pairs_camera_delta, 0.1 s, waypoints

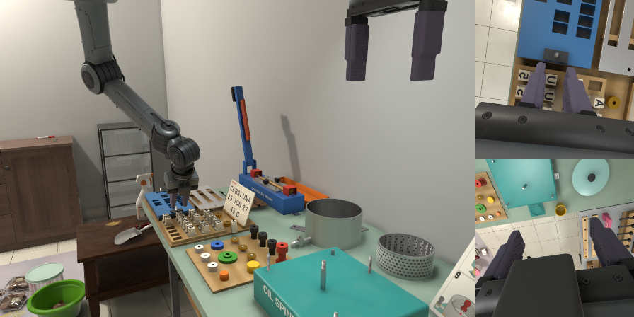R 190 -112 438, 2 97 23, 43 20 -88, 94. L -188 139 1087, -19 74 64, 91 -12 41, 27. Base. Camera 455, -2 -97 -23

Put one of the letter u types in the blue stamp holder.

R: position x=+0 y=+0 z=+0 rotation rx=+0.1 ry=+0.0 rz=+0.0 | L: position x=+1 y=+9 z=-4 rotation rx=-0.2 ry=-0.1 rz=+0.1 | base forward=+0 left=+0 turn_left=+0.0
